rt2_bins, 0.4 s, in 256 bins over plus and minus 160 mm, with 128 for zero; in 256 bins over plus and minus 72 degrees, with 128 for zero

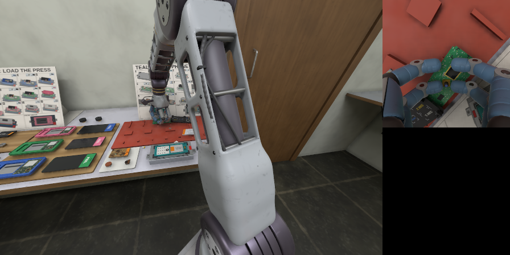R 858 -124 15, 0 11 -99, 100 8 0, 12, tips 18 -14 130, 18 14 131, -18 14 130, -18 -13 130. Base. Head -41 34. Camera 313 132 368, 63 -54 -56, -66 -76 0

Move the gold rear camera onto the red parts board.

0 128 128 128 128 128 128 254 128 133 127 128 123 128 128 124 128 128 133 128 128 128 128 128 128
